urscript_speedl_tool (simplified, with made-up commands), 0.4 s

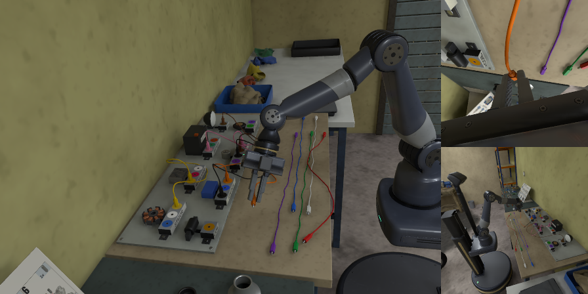R 31 590 811, -32 81 -49, 94 35 -4, 12. Base. Camera 684, -5 46 88, 99 11 0

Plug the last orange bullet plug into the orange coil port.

speedl(in_tool([-0.030, -0.062, -0.028, -0.05, 0.28, -0.68]), a=5)
rq_move(255)
set_base([0.000, 0.000, 0.000])
